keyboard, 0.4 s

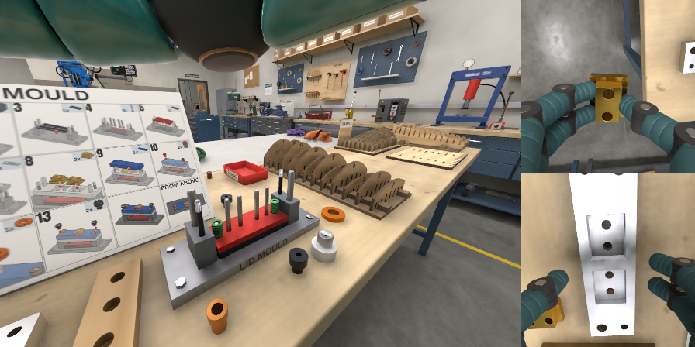R -309 178 47, -1 100 0, -55 0 83, 70, tips 0 -44 146, 12 43 147, -12 43 147. L -510 53 -80, 0 100 0, 90 0 43, 16, tips 0 17 145, 12 -17 146, -12 -17 146. Base. Head -35 20. Camera 1079, 0 35 94, 100 0 0

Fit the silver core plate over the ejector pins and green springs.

R> f27 L> x15
